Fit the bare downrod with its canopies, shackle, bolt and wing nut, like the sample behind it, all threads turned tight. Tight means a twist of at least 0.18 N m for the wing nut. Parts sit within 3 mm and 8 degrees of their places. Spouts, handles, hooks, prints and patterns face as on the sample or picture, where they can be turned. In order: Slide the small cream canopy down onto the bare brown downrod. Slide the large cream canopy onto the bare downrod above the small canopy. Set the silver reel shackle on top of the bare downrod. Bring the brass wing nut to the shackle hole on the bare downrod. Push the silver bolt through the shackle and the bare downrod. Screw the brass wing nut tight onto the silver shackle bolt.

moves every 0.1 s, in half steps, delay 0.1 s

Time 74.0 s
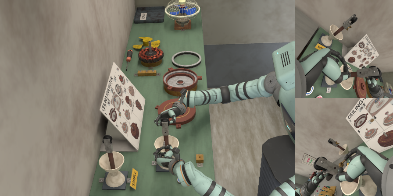C537 R496763546491495401404526507016t514520590i514559591m505538552e574791631 L494764514506500600586449495002t515472590i517452592m505462553e576783443

hold
hold
hold
hold
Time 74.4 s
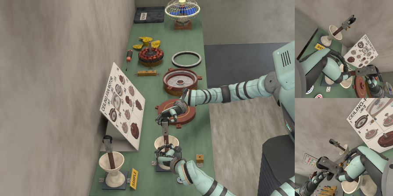C537 R498762546491495401404525507016t514520590i514559591m505538552e575791632 L496762514506500600587450495002t515472590i517452593m505462553e577783443

hold
hold
L505496505
L504496514502498500500
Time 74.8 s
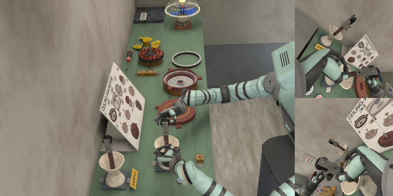C537 R498762546491495401404525507016t514520590i514559591m505538552e575791632 L496763514506501600587450495002t515472590i517452593m505462553e576783443

L503498524504496499500t502493497i500509495
L504498530504496499500
L504498530504496499500
L506496527
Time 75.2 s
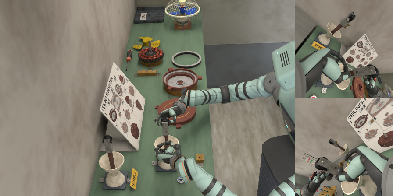C537 R497762546491495401404525507016t514520590i514559591m505538552e575791632 L496763520503498600586450496003t516473590i517452592m505462553e576784446

L504496518
L503498510500498502500
L503498504
hold
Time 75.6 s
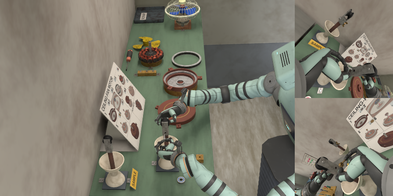C537 R497762546491495401404525507016t514520590i514559591m505538552e575791632 L496763523502497600587450497003t516473590i517452592m505462553e576785447

hold
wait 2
L504494499510504499500
L506494499516508498500
L506494499512506500500
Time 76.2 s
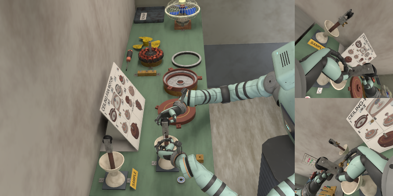C537 R498762546491495401404525507016t514520590i514559591m505538552e575791632 L496762523504493600586450493003t516473590i517452592m505462553e576786448

hold
hold
hold
hold
L502498502502502500500
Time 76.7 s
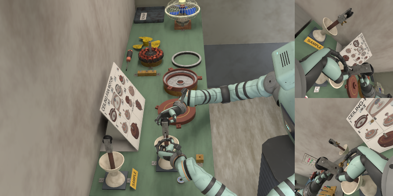C537 R498762546491495401404525507016t514520590i514559591m505538552e575791632 L497762523506489599586451489003t516473590i517452592m505462553e576787448

L501498506506506499500
L501498510506506499500
L503498510
L503496510
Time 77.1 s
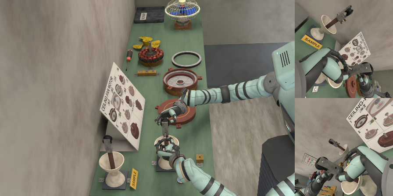C537 R497762546491495401404525507016t514520590i514559591m505538552e575791632 L496762524509486599586450485003t516473590i517452592m505462553e576787451

L504496512
L504496512t502492496
L504496512
L503496510
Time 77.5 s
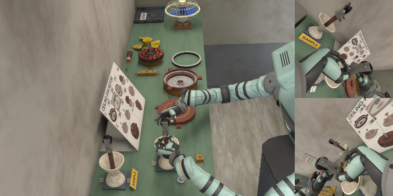C537 R498762546491495401404525507016t514520590i514559591m505538552e575791632 L497762527509486599586450485003t516473590i517452592m505462553e575787452

L503496510
L503496510
L503498510
L503498510
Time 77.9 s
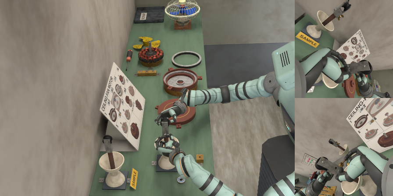C537 R497762546491495401404525507016t514520590i514559591m505538552e575791632 L497762529509486599586450485003t517473590i517452592m505462553e575787453

L504496512
L504496512
L503496510
L503496506
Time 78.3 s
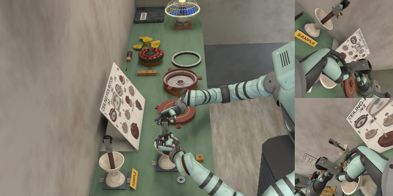C537 R498762546491495401404525507016t514520590i514559591m505538552e575791632 L497762532509486599586450485003t517473590i517452592m505462553e574787454

hold
L504498501
hold
hold
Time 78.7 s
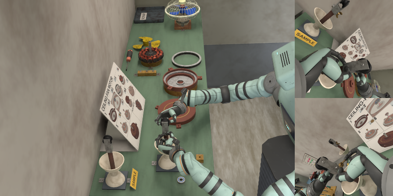C537 R497762546491495401404525507016t514520590i514559591m505538552e575791632 L497762532509486599586450485003t517473590i517452592m505462553e574787454

R504496497
R503496495500502500500
R503496494 L502496502
R505496491500502500500
